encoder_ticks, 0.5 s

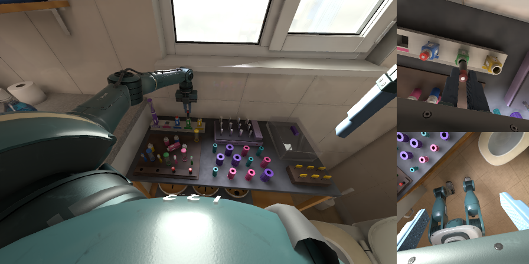R joints 133 39 -95 113 -51 98 -105, 328 -129 468, 0 0 -100, 0 -100 0, 110. L joints 79 41 -92 44 91 -77 31, 588 420 131, 0 0 -100, 47 -88 0, 13. Torso joints 445. Base. Head 32 47. Camera 97 42 604, 58 36 -73, 53 -85 0
3561,2496,969,3332,1473,3160,852,110,2948,2513,997,2550,3082,1170,2403,13,445,0,0,2048,2411,2580

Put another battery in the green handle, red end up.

3561,2496,969,3332,1473,3160,852,110,2938,2511,996,2548,3076,1181,2404,10,445,0,0,2048,2411,2580
